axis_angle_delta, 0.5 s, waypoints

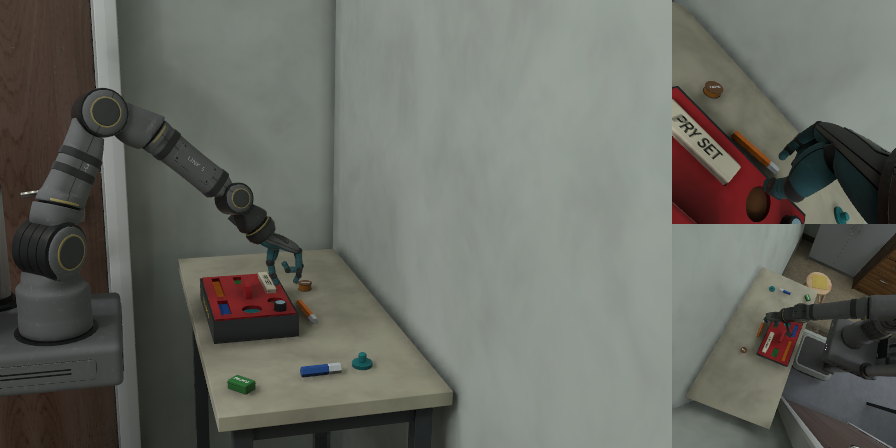R 519 133 90, 2 0 -100, 100 1 2, 17, tips 13 19 104, 13 60 105, 5 36 62. Base. Camera 193 -1543 703, 24 93 -28, 97 -25 1

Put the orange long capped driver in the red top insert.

position: 0.0 0.0 0.0; rotation: 0.81 0.42 0.40 0.1; thumb: 0.0 0.0 0.0; index: 0.0 0.0 0.0; middle: 0.0 0.0 0.0
base: 1.6 -5.8 0.1
